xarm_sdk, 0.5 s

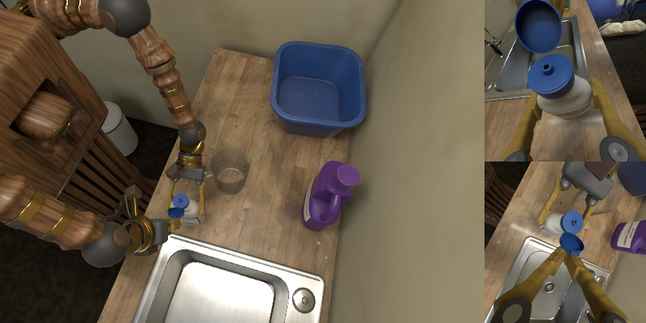R 488 -139 220, 19 43 -88, 94 19 30, 0. L 483 -79 138, 10 -81 -58, -99 -13 1, 80. Camera 672 -232 872, -9 41 -91, 96 27 2
right.set_servo_cartesian([488.3, -138.9, 219.7, 161.5, -21.2, 108.6])
right.set_gripper_position(0)
left.set_servo_cartesian([482.7, -78.5, 138.3, 179.1, -54.4, -82.1])
left.set_gripper_position(677)

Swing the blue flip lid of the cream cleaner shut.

right.set_servo_cartesian([485.4, -98.2, 240.3, 161.5, -21.3, 108.6])
left.set_servo_cartesian([482.9, -79.0, 138.2, 179.1, -54.3, -82.1])
left.set_gripper_position(620)
